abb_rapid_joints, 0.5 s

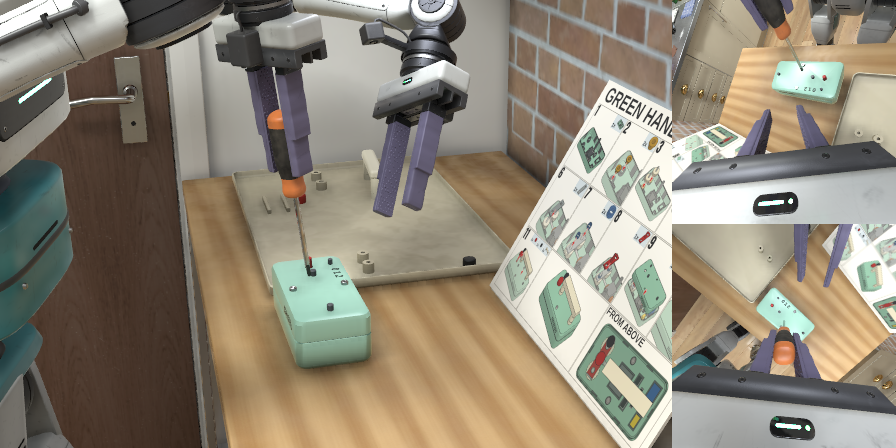R joints 112 -2 -90 86 -74 89 39, 395 95 217, 11 3 -99, 75 -65 6, 29. L joints 98 42 -104 69 140 -79 55, 517 156 146, -20 -62 -75, -62 68 -40, 46. Torso joints 381. Base. Camera 529 -1031 574, -7 93 -36, 100 6 -3
T_ROB_R: MoveAbsJ [111.9,-1.8,-89.8,85.8,-74.3,89.1,38.6], vmax, fine, tool0;
T_ROB_R: g_MoveTo 28.8;
T_ROB_L: MoveAbsJ [97.6,41.6,-104.4,69.3,140.0,-79.3,55.0], vmax, fine, tool0;
T_ROB_L: g_MoveTo 46.4;
Set_torso [381.4];
Set_base [0.0,0.0,0.0];

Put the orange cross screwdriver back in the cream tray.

T_ROB_R: MoveAbsJ [111.2,0.2,-96.5,105.0,-99.5,74.7,16.8], vmax, fine, tool0;
T_ROB_R: g_MoveTo 0.8;
T_ROB_L: MoveAbsJ [97.4,41.4,-104.4,69.0,140.0,-79.4,54.9], vmax, fine, tool0;
